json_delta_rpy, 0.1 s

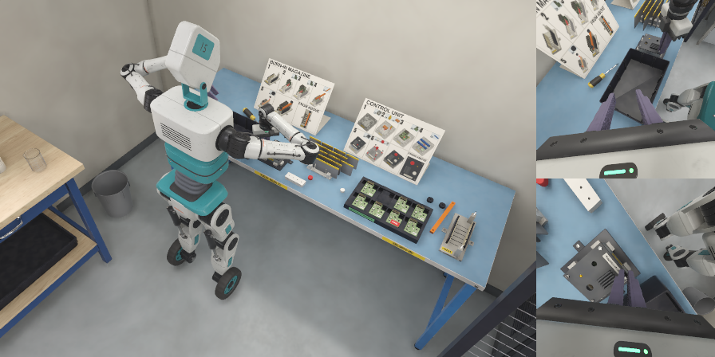R 353 -170 61, 1 0 -100, -71 71 -1, 8. L 366 159 251, 33 -47 -82, -82 -57 0, 48. Base. Camera -896 -994 1505, 57 36 -74, 57 -82 4

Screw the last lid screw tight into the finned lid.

{"right": {"position": {"x": 0.5, "y": -0.4, "z": -0.2}, "grip": 0.00}}
